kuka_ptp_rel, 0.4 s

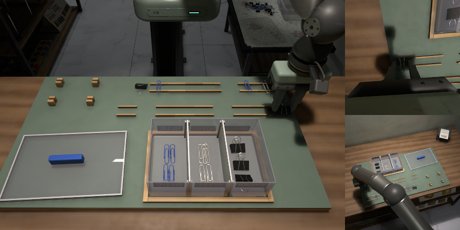R joints -27 53 3 72 -3 55 31, 602 311 51, 0 0 -100, 0 -100 0, 31. Torso joints 517. Camera 1021 41 519, -64 0 -77, 0 100 0

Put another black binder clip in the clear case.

PTP_REL {A1 5.34, A2 2.20, A3 0.02, A4 -12.76, A5 0.20, A6 10.55, A7 -6.06}
GRIP(0.9)
